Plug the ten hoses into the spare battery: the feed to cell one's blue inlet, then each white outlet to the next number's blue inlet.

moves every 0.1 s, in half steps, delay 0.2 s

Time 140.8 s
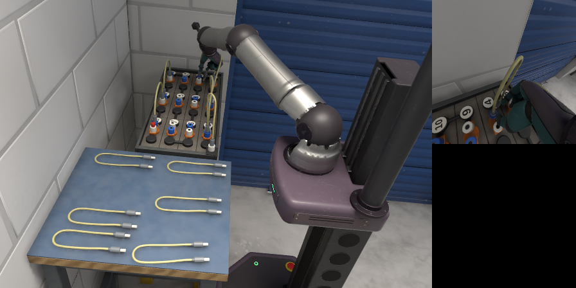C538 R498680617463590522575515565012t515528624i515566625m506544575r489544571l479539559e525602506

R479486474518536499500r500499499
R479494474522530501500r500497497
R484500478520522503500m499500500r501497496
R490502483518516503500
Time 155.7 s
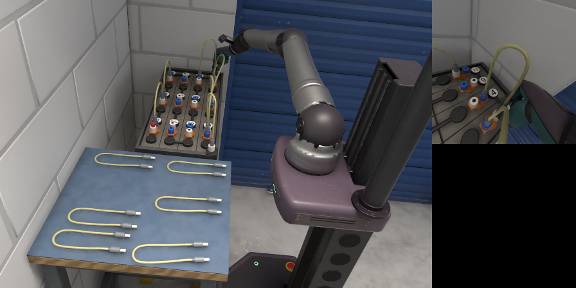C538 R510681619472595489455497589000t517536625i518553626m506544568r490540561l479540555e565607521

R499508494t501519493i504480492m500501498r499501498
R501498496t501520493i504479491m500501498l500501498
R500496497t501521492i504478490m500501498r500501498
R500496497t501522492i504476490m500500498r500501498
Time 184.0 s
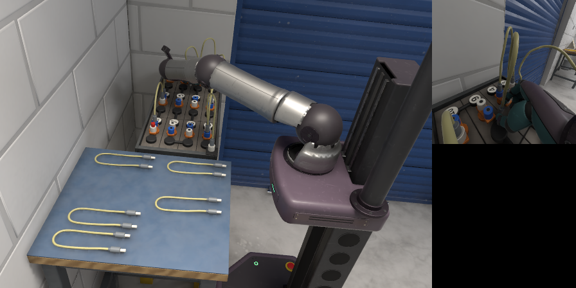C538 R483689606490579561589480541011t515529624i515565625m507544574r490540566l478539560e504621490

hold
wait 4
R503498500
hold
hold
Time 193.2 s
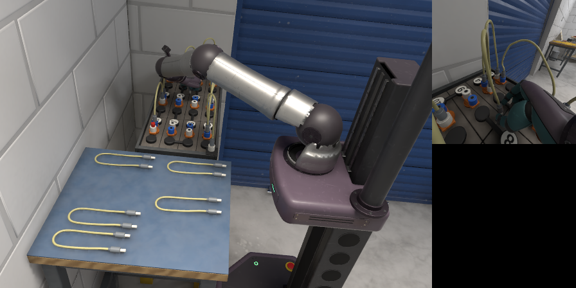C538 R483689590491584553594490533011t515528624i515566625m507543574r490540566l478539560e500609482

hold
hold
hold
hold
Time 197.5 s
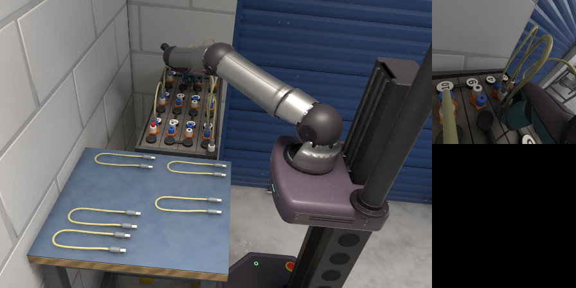C538 R485690600496596529578485561002t515535624i516559625m507544570r490540562l479539556e509612495

R502484494502502501500t503517494i503484494m500500497
R503470490500506503500i503483494m500500497r500501498l500501498
R506454479501516506500m500500497
R511444463498524509500t502517494i503483493m500501498r499501498
R517444438497534510500m500501498l500501499
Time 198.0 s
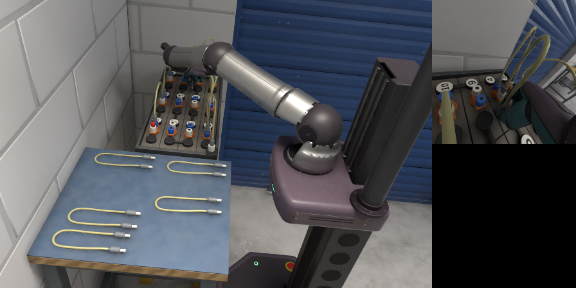C538 R485688600496596529578485560002t515535624i516559625m507544565r490541558l479540553e509611494

R521446416496542512500r500501499
R522456394495550514500
R522466381495554514500r500502499l500501500
R520482384496550512500
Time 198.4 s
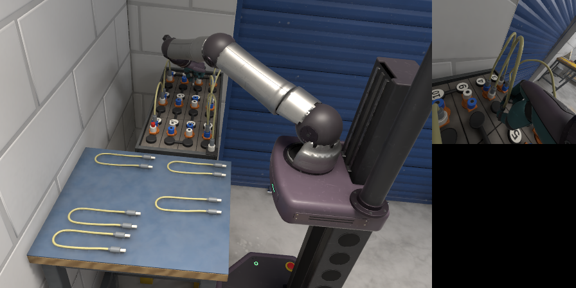C538 R487680593495596529587490548002t515535624i517559625m507545563r490541556l478541551e508603490

R517494395497544510500
R513506417498534509500e494468468
R507510440500526507500e497480478
R506510462e498490489
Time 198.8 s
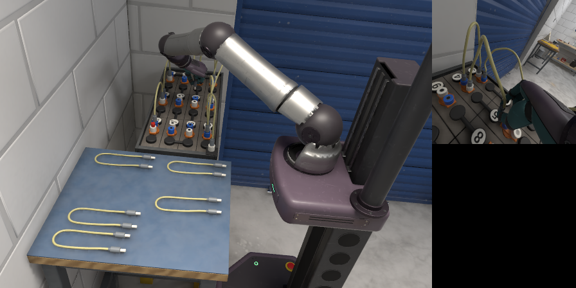C538 R490677576496596528597497524002t515535624i517559625m507545562r490543556l478542551e506593482

Re498496496
hold
hold
Rt504517494
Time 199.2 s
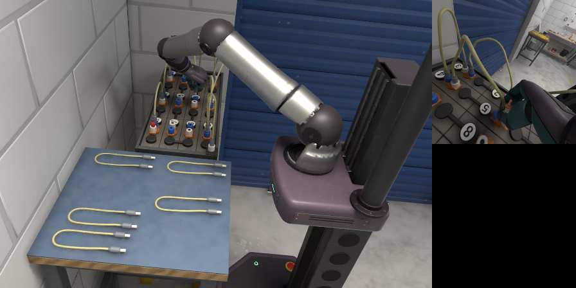C538 R491678569496596529599500513002t515535624i517559625m507545562r490543556l478542551e505590479

hold
hold
hold
R500504503501500498500
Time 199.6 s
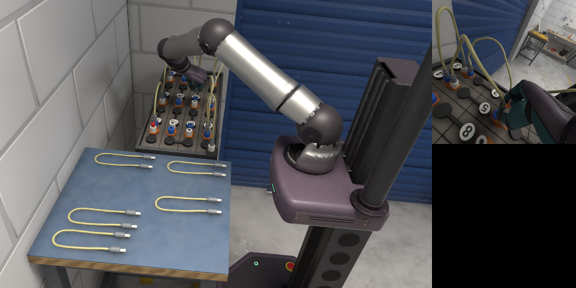C538 R491678568496596529599500513002t515535624i517559625m507545562r490543556l478542551e505590479

R501510506
hold
R502506501501500498500
Ri502484494
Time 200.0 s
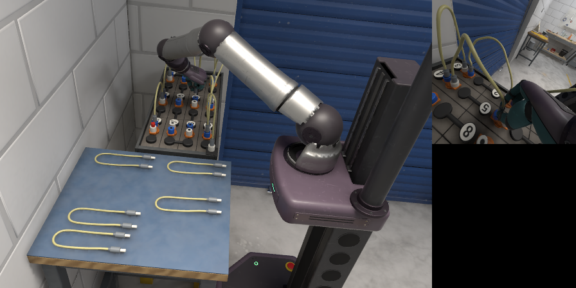C538 R491679569497596529599499513002t516535624i517559625m507545562r490543556l478542551e505591479

hold
hold
hold
R503502500
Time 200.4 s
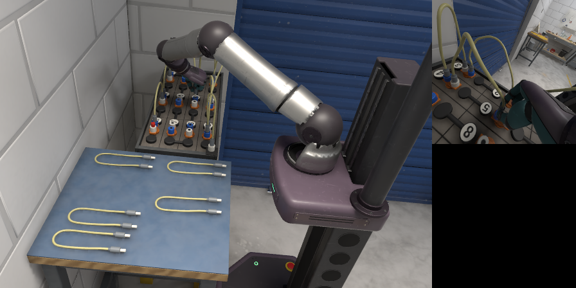C538 R491680569497596529599499513002t516535624i516559625m507545562r490543556l478542551e505592480

R503506500
R503510500
R501510498
R502508497
R501504496
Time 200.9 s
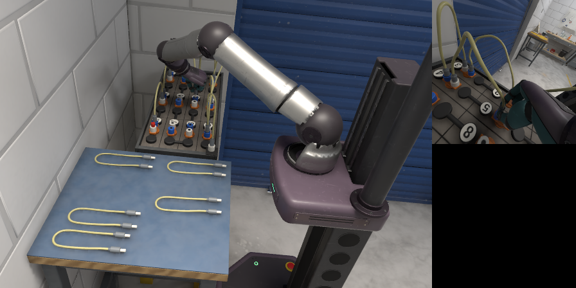C538 R491681569498596529599499513002t516535624i516559625m507545562r490543556l478542551e504592480

hold
hold
R502502497
hold
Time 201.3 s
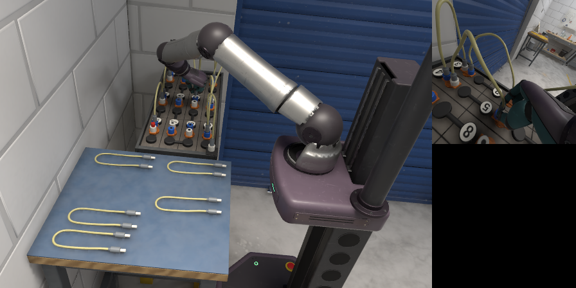C538 R491682569498596529599499513002t516535624i516559625m507545562r490543556l478542551e504593480

hold
hold
R502504497
R504508495
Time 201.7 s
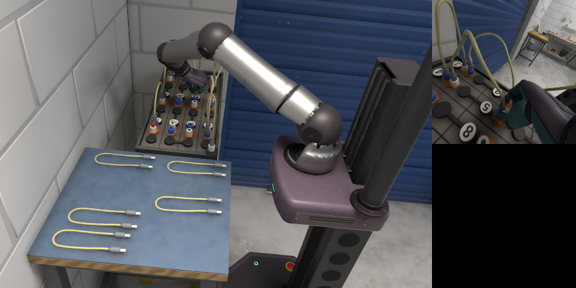C538 R491682569497596529599499513002t516535624i516559625m507545562r490543556l478542551e504593480

R504512495
R502516494
R502518494
R502520494
R502518497
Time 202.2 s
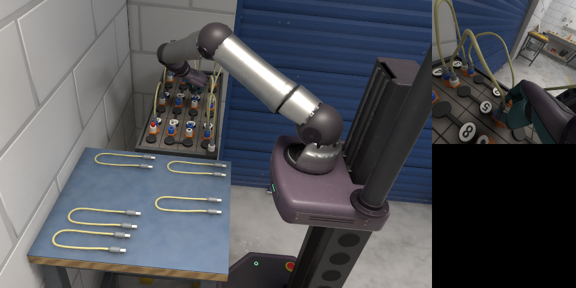C538 R491682569497596529599499513002t517535624i516559625m507545562r490543556l478542551e504593480

R502522497
hold
hold
hold
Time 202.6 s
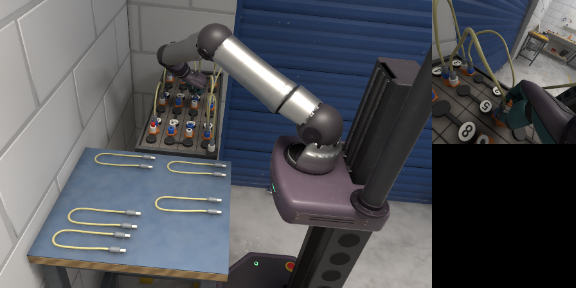C538 R491684569497595530599499513002t518535624i516559625m507545562r490543556l478542551e504594480

Rt500515495
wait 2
R501504498t500508497i501492497
R503494500500500500500t500501500i500500501
R503482500t500498500i500502500
R504472501500500503500t500498500i500502500
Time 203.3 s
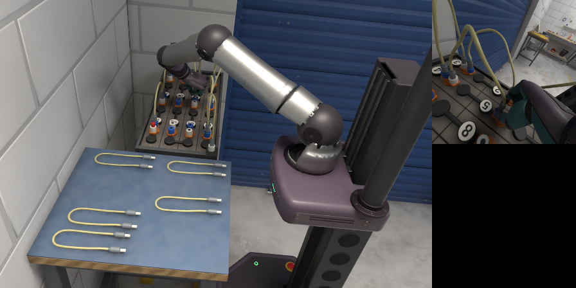C538 R491685569498595530599499513002t518535624i516560625m507545562r490543556l478542551e504594480

R503464502
R503464502
R504474501
Rt499499500m500499503r500499502l500499501
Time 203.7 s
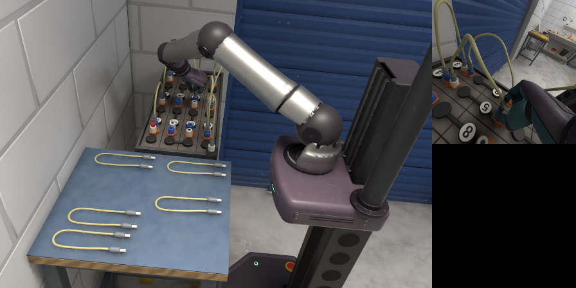C538 R491681569497595530599500513006t518533624i516562625m507545562r490543556l478542551e504592479

Rt498498500i499501500m500499507r500496503l500500503
R501496498m500499508r500499505l500499503
Rt498498501i499501500r500499504l501498506
Rm499501503r500500506
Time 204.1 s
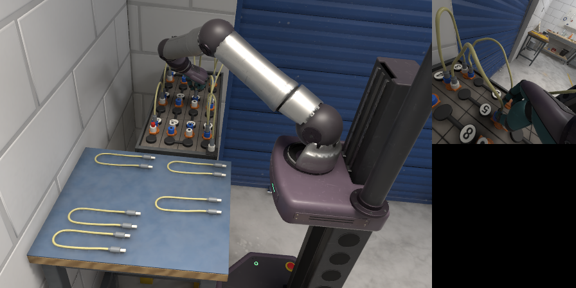C538 R491679569496595530599500513007t517532624i516563625m507544567r490541558l478541553e505590479

Rm499500502r500499505l500500503
Rt499500500m500500502r500500504l500500502
Rm500500502r500500502
Rm500500502
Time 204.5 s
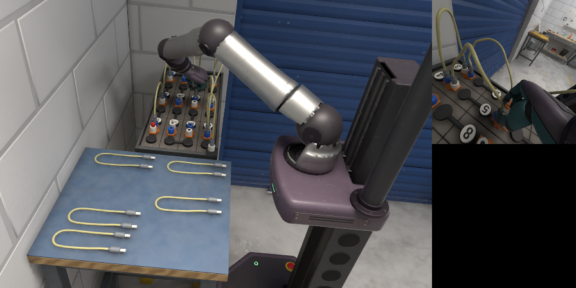C538 R491679569496595530599500513009t516530625i515564625m506544571r490540564l478540558e505590479

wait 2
R501498498t500505500i500495500
R500498497
Rt500505500i501495500
Rt500505500i501495500
Rt500505500i501495500
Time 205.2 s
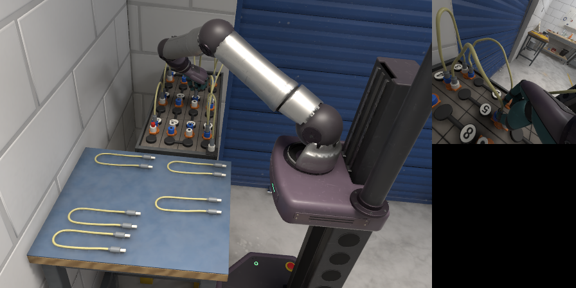C538 R491679569496595530599500513003t515533625i515560626m506543574r490540566l478539559e505590479

R501500498t500505500i500495500
R501506498t500502499i500498499
R500512497t500510497i501490497m500500499r500500499
R500522497t501517494i503483494m500500497r500500497l501500498
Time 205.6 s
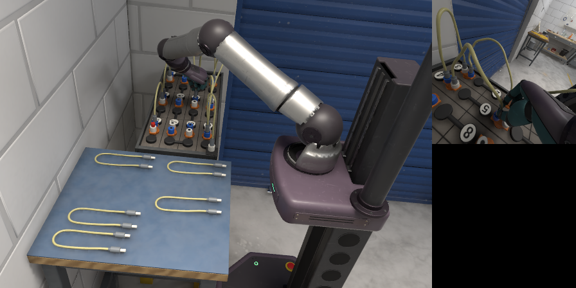C538 R491678569496595530599500513000t515537625i516557626m506543574r490540566l478539559e505590479

R499530494t502523491i504477491
R499538494m500500497r500500497l501501497
R498546493m500500497r500500497
R498550493m500500497r500500497l500500498
